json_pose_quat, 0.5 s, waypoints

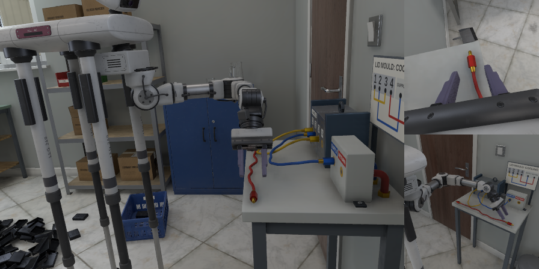R 673 -362 58, 3 -65 -76, -100 -6 1, 48. Base. Camera 719 -1110 380, -22 94 -27, 98 20 -8
{"arm": {"position": [0.673, -0.362, 0.058], "rotation": [0.240, 0.682, -0.644, 0.249], "gripper": 0.048}, "base": [0.000, 0.000, 0.000]}

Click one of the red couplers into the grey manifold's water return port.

{"arm": {"position": [0.675, -0.389, 0.032], "rotation": [0.240, 0.681, -0.647, 0.245], "gripper": 0.040}}
